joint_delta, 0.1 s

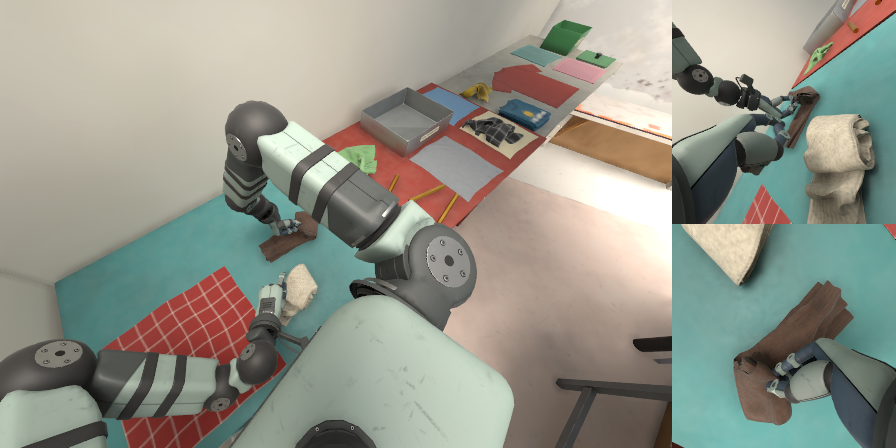R joints 110 0 9 89 30 -28 -76, 442 -285 847, -34 -77 -54, 22 49 -84, 2, tips 13 29 105, 19 43 106, 3 44 106, -11 38 102. L joints 87 -4 28 128 -64 73 -112, 311 -87 878, 26 -25 -93, -64 67 -36, 0, tips 27 -66 79, 24 -92 102, 5 -34 53, -8 -32 49. Torso joints 773. Base. Head -52 58. Camera 97 -55 1491, 32 -42 -85, -79 -62 0

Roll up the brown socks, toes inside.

R494502499502490517493498t502517494i498491496m501494497r500500500 Lt500500500i500501500m500500500r500500500 B500500500
